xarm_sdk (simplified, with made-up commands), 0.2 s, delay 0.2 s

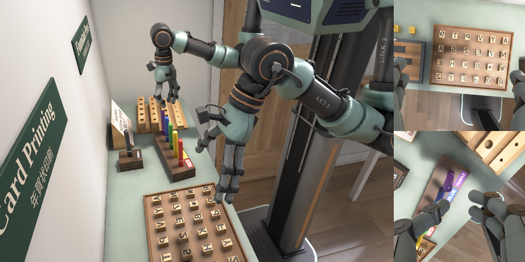R 400 -211 185, -2 -2 -100, -79 -62 2, 23, tips 0 -21 146, 12 19 147, -12 19 147. L 403 265 268, 37 0 -93, 0 -100 0, 126, tips 0 75 145, 12 -74 147, -12 -74 147. Base. Camera 546 626 625, -25 -79 -56, -96 30 0
right.set_servo_cartesian([399.8, -210.9, 184.9, 178.6, -0.2, -51.8])
right.set_gripper_position(157)
right.move_thumb(0.0, -21.0, 145.7)
right.move_index(11.5, 19.4, 146.6)
right.move_middle(-11.5, 19.5, 146.8)
left.set_servo_cartesian([402.8, 265.1, 268.3, 179.8, -21.8, -0.1])
left.set_gripper_position(850)
left.move_thumb(0.0, 75.1, 145.4)
left.move_index(11.5, -74.1, 146.5)
left.move_middle(-11.5, -74.1, 146.5)
base.move(0.0, 0.0, 0.0)

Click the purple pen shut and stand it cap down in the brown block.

right.set_servo_cartesian([394.6, -210.8, 184.0, 178.5, -0.1, -51.8])
right.set_gripper_position(155)
right.move_thumb(0.0, -20.9, 145.8)
right.move_index(11.5, 19.7, 146.7)
right.move_middle(-11.5, 19.3, 146.9)
left.set_servo_cartesian([402.8, 265.1, 268.3, 179.9, -21.8, -0.1])
base.move(0.0, -0.1, 0.0)
